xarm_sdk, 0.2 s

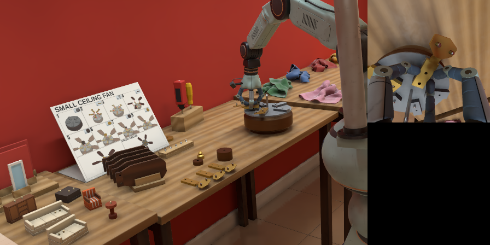R 599 -282 101, 10 -1 -99, 61 -79 7, 24, tips 0 -26 132, 12 12 130, -13 12 130. Base. Camera -505 1228 617, 68 -67 -29, -72 -68 -11
arm.set_servo_cartesian([599.4, -282.0, 101.0, 176.0, -4.1, 38.1])
arm.set_gripper_position(145)
arm.move_thumb(0.0, -26.0, 132.4)
arm.move_index(12.4, 11.6, 130.0)
arm.move_middle(-12.8, 11.6, 129.5)
base.move(0.0, 0.0, 0.0)

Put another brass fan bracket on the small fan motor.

arm.set_servo_cartesian([599.3, -282.1, 97.0, 175.8, -3.4, 38.1])
arm.set_gripper_position(58)
arm.move_thumb(0.0, -16.0, 127.0)
arm.move_index(9.2, 4.8, 125.9)
arm.move_middle(-10.9, 5.6, 127.2)
base.move(0.0, 0.1, 0.0)
